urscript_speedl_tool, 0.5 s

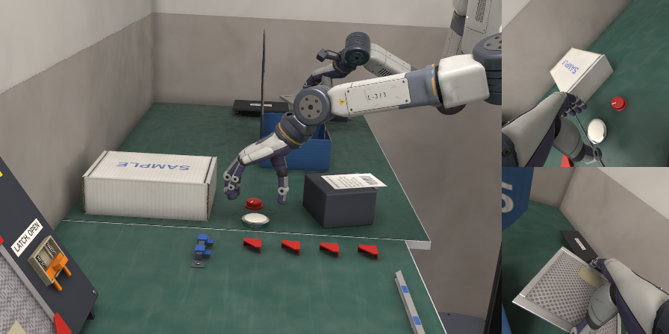R 219 431 1839, -11 99 7, -49 -12 86, 96, tips 15 -24 117, 21 118 117, 4 117 120, -12 118 115, -28 107 100. L 36 458 1152, 0 100 0, 96 0 -29, 79, tips 15 0 124, 21 -94 125, 4 -93 126, -12 -94 122, -27 -95 107. Camera 520, 2 33 94, 100 -5 0

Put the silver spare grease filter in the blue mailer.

speedl(in_tool([0.141, -0.107, -0.044, -0.13, 0.12, -0.68]), a=5) # right
rq_move(0) # right
set_thumb([-0.002, -0.004, -0.002]) # right
set_index([0.000, 0.000, 0.000]) # right
set_middle([0.002, 0.001, -0.001]) # right
set_ring([0.000, 0.000, 0.000]) # right
set_little([0.000, 0.000, 0.000]) # right
speedl(in_tool([0.000, 0.000, 0.000, 0.00, 0.00, 0.00]), a=5) # left
rq_move(46) # left
set_thumb([0.000, 0.000, 0.000]) # left
set_index([0.000, 0.000, 0.000]) # left
set_middle([0.000, 0.000, 0.000]) # left
set_ring([0.000, 0.000, 0.000]) # left
set_little([0.000, 0.000, 0.000]) # left
